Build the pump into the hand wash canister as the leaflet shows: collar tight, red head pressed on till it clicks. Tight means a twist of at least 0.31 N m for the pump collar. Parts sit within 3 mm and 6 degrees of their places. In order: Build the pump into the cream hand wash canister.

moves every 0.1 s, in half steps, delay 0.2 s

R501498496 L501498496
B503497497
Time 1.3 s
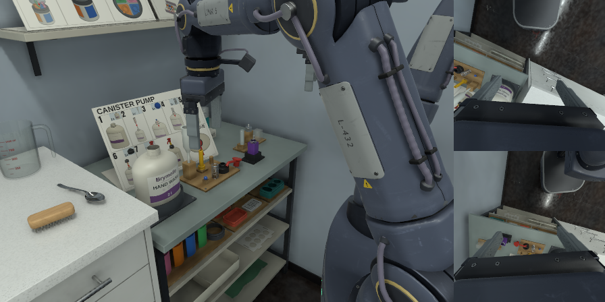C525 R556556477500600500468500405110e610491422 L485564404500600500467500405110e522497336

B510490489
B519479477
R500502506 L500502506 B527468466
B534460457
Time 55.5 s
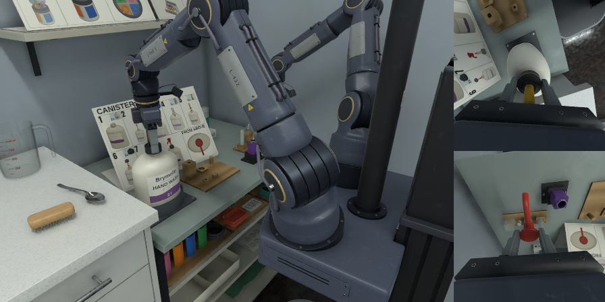C525 R531608559476595521435500424037e599506513 L442596460500600500518500402046e491503410

L499500497502614501500
L499500497500614500500
L499500497500614500500
L499498497500612500500
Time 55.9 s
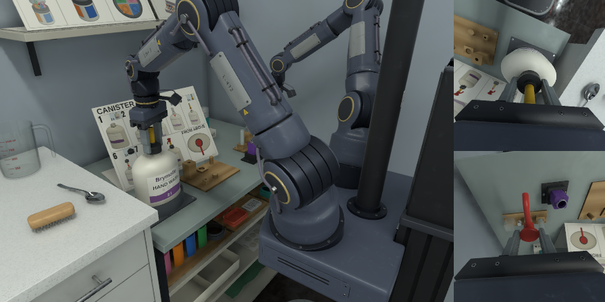C525 R531608559476595521435500424037e599506513 L442596460500600500441500419046e487504405

L499498497502610501500
L501498498502614501500
L501498498500614500500
L501498498500616500500
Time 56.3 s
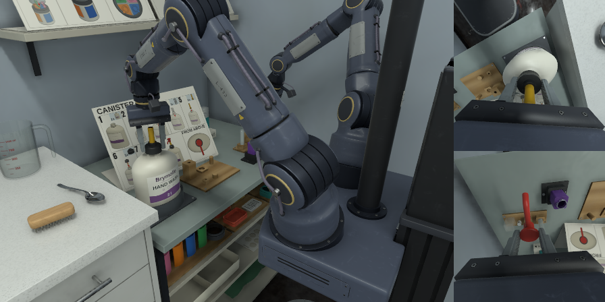C525 R530608559476595521435500424037e599506513 L442597460500600500401500485046e482505401

L501498498500612500500
L501498498500614500500
L501496498500612500500e487508489
L501496498500616500500
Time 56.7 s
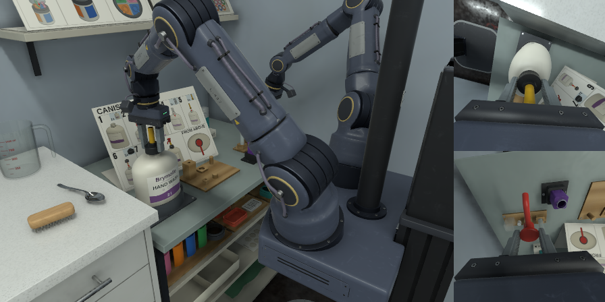C525 R530608559476595521435500424037e599506513 L442597460500600500421500561046e478507397

L501496498500614500500
L501496498500612500500
L501496498500612500500
L501496498502612501500
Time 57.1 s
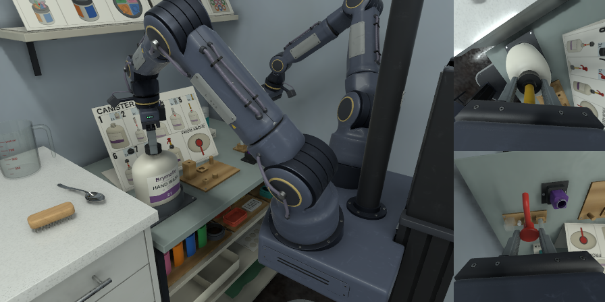C525 R530608559476595521435500424037e599506513 L442597460500600500490500600046e475509395

L501496498502608501500
L501498498502584501500
L501498498502556501500
L501498498500528500500
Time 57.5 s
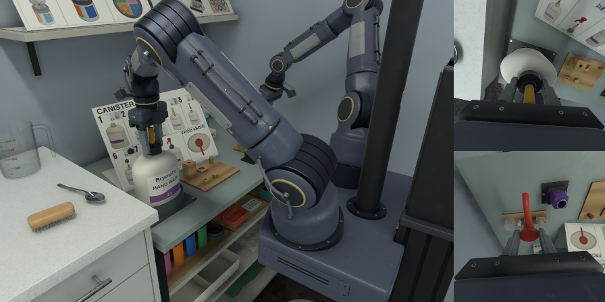C525 R530608559476595521435500424037e599506513 L442597460500600500559500581046e471512392

L501498496500512500500
hold
hold
L501498496500504500511
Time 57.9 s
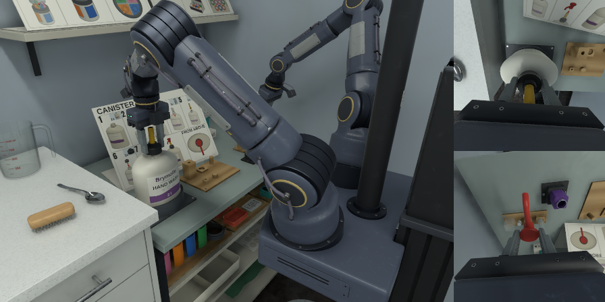C525 R530608559476595521435500424037e599506513 L442597460500600500568500574046e471512392

hold
hold
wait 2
L501500498
hold
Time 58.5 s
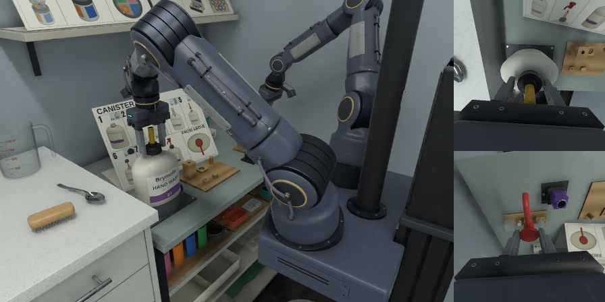C525 R530608559476595521435500424037e599506513 L442597460500600500568500573057e471512391

hold
hold
R483484477 L503472499
R463470456 L501442498500498500500
R447458436 L501412496500486500500
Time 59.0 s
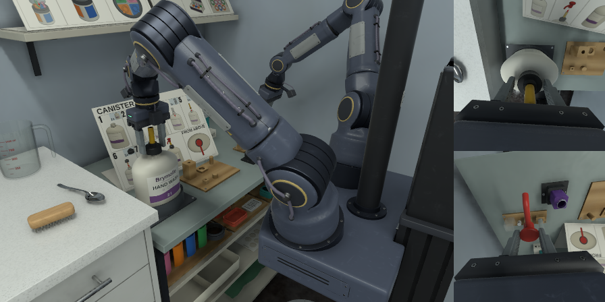C525 R529608558476595521435500424037e598506513 L442596460500600500569500573057e471512391

R438452426 L499404491500474500500
R434450425 L489412477500468500500
R433450422 L477430458500464500500
R433450422e474494495 L465458434500464500500
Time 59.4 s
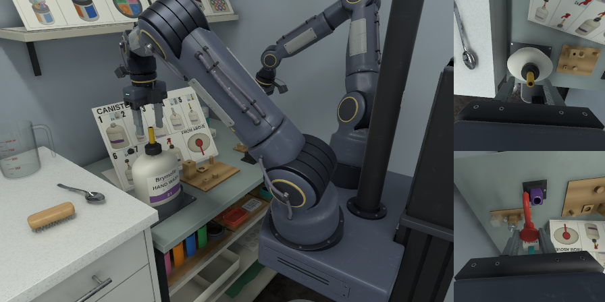C525 R517599544476595522435501424037e594502508 L441578458500600500557500582057e476507389

R432448424e471498498 L456482416500466500500
R432448424e464500500 L450494405500466500500
R434452425 L451500407500468500500
R433450422 L450500405500466500500
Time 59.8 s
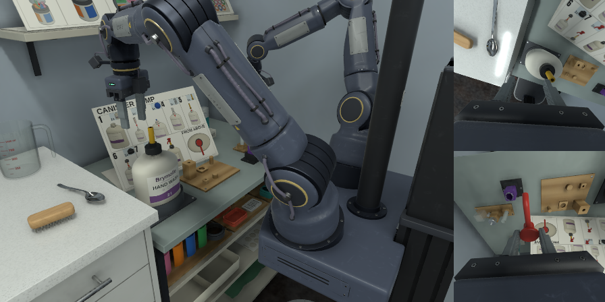C525 R503588529476595522435501424037e588501507 L432572443500600501535500594057e479504380

R433452422 L449500407500468500500
R433454422 L449498407500468500500
R431458421 L450500409500468500500
R431460421 L459500421498472499500
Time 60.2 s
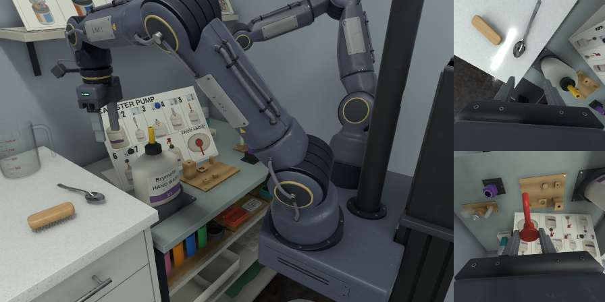C525 R489579513476595522435501424037e578501505 L421572424500600501512499599057e481503373

R431466421 L472498443498480499500
R430468419e421518484 L486498467499490502500
R429472421 L496498488499496502500
R430476419
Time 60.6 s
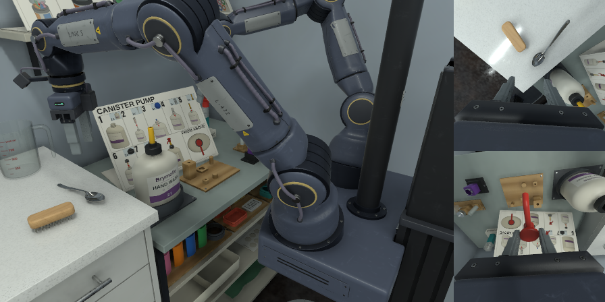C525 R474572497476595521435501424037e563503502 L414572412500600500497500600057e481504370

R430482419
R430486419
R426488417
R427492416
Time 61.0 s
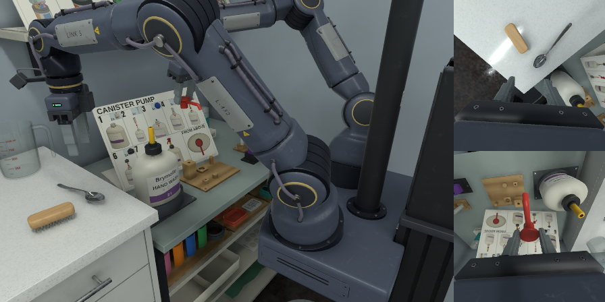C525 R459568480476595521435501424037e546507494 L414572411500600500497500600057e481504370

R431498421e421544437
R442510432
R458520453 L504498501
R481514476
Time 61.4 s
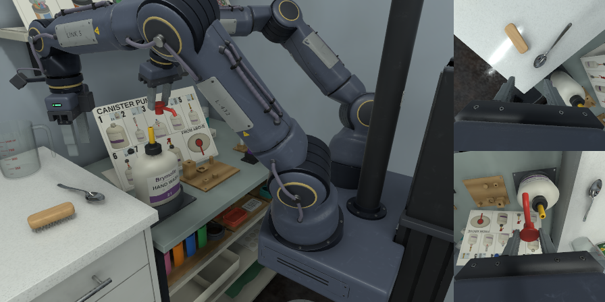C525 R444568464476595521435501424037e530516481 L414573411500600500497500600057e481504370

hold
hold
R504498501
hold
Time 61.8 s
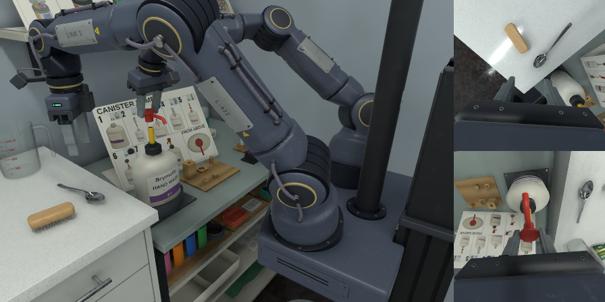C525 R441570460476595522435501424037e528517478 L414572411500600500497500600057e481504370

hold
R504498501 L504498501
R506498502
hold
R504498501 L504498501
hold
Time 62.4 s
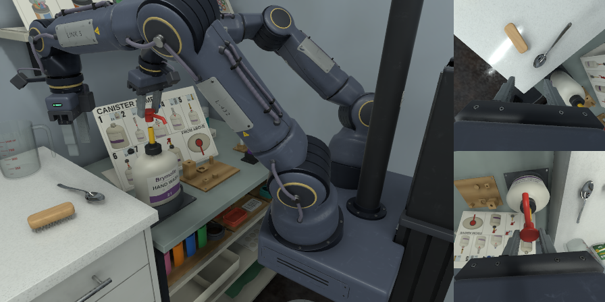C525 R441570461476595522435501424037e528517478 L414573412500600500497500600057e481504370

hold
R504508501499500502500
R504518501
R502522501497500501500
R502520501497498501500
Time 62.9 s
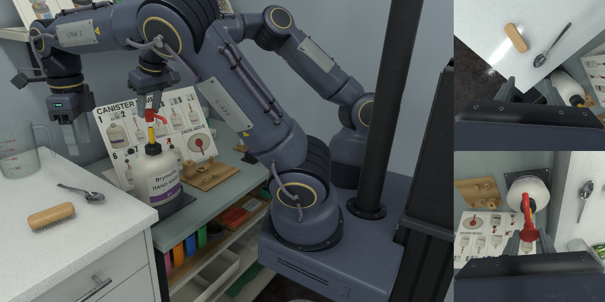C525 R441571461475595521435500424037e528517479 L414573412500600500497500600057e481504370

R502518501
R504518501
R504518500
R504522501
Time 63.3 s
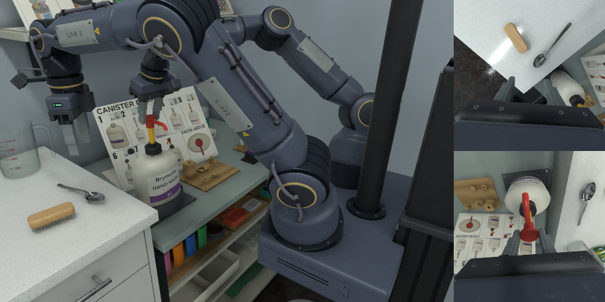C525 R441575461474595520436499423037e528518481 L414573412500600500497500600057e481504370

R504524501
R504528501
hold
R504520501
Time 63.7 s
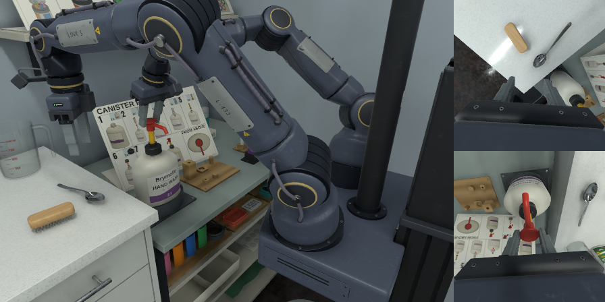C525 R441577461473594520436498423037e528518481 L414572412500600500497500600057e480504370

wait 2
R504512501
R504504501
R504496501
R504488501
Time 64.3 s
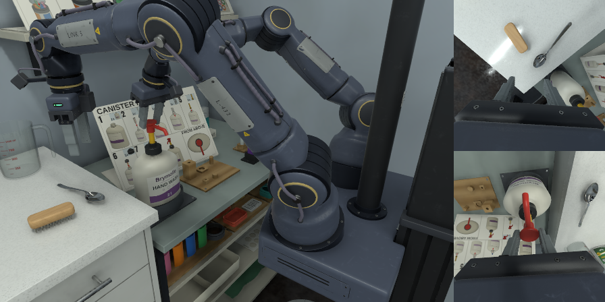C525 R441578461474594520436498424037e528518481 L414573412500600500497500600057e480504370

hold
R504490500
hold
hold
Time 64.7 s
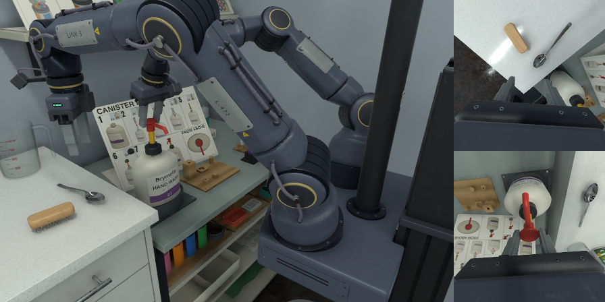C525 R441577461475595520436499423037e528518481 L414573412500600500497500600057e481504370

R504498500
R504504500502500501518
hold
R502504501500500500500
hold
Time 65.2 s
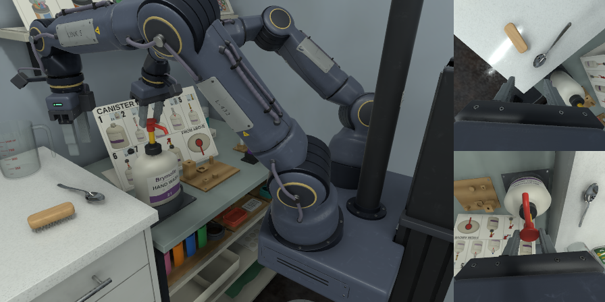C525 R441578461474594521436499423042e528518480 L414572412500600500497500600057e481504370

R504496501
R504478500
R506456500
R516434502
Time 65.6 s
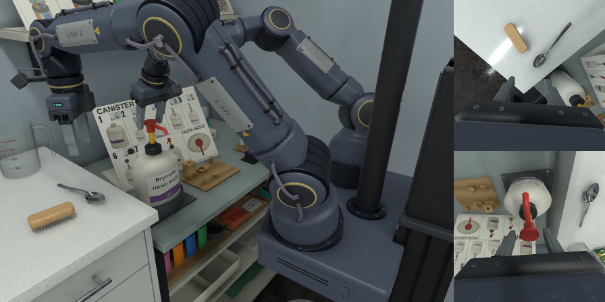C525 R441576461474595520436499423055e528518480 L414573412500600500497500600057e481504370

R531426503e522478504
R549428505e535468515
R561440508
R557452506
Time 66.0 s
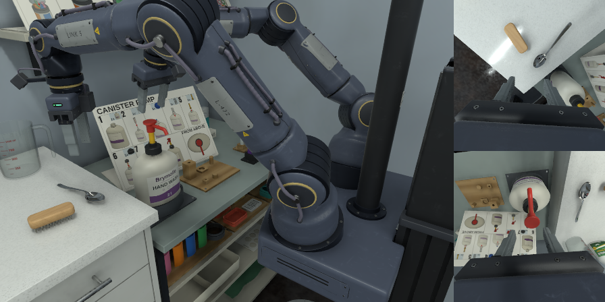C525 R446563461474594520436499423055e533513481 L414573412500600500497500600057e481504370

R545466504
R525482501
hold
hold
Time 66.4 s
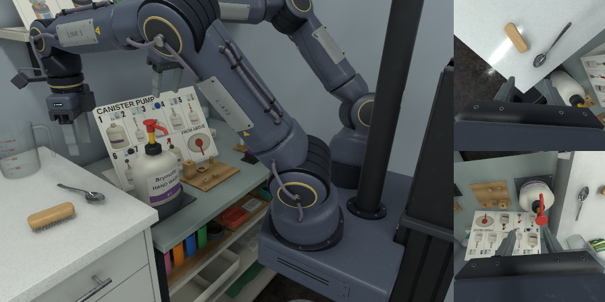C525 R455555462474594520436499423055e541507484 L414573412500600500497500600057e480504370

hold
R504498501
hold
hold
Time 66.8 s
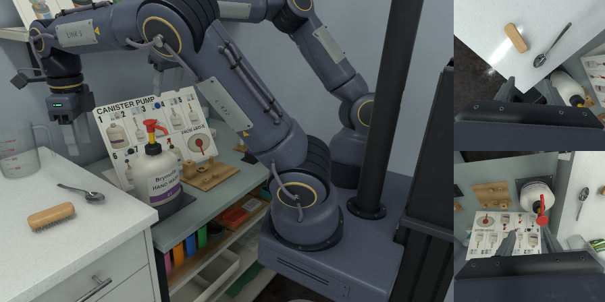C525 R455555462474595520436499423055e541507484 L414573412500600500497500600057e481504370

hold
hold
hold
hold
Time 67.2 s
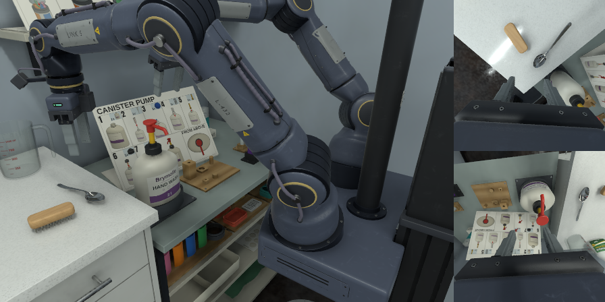C525 R455555462474595520436499423055e541507484 L414573412500600500497500600057e481504370

hold
hold
hold
hold
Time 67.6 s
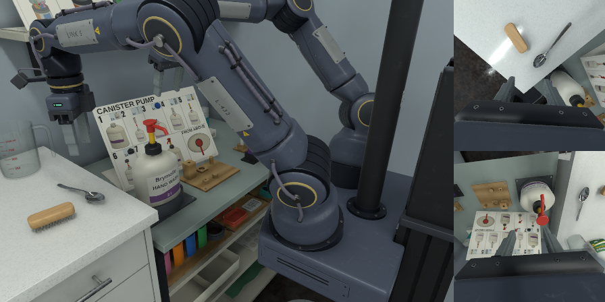C525 R455555462474595520436499423055e541507484 L414573412500600500497500600057e481504370

done
